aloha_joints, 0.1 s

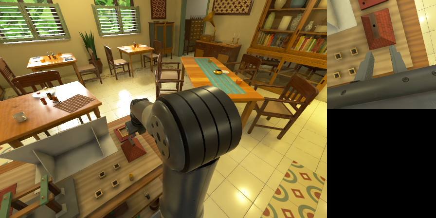R joints 12 10 104 6 45 -14, 465 -66 227, 37 0 -93, -1 -100 0, 33. Torso joints 498. Base. Camera 11 101 719, 65 -48 -59, -59 -80 0
[0.202, 0.173, 1.811, 0.105, 0.786, -0.251, 0.30, 0.498, 0.000, 0.000, 0.000]

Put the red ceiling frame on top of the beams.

[0.200, 0.210, 1.784, 0.104, 0.786, -0.249, 0.45, 0.498, 0.000, 0.000, 0.000]
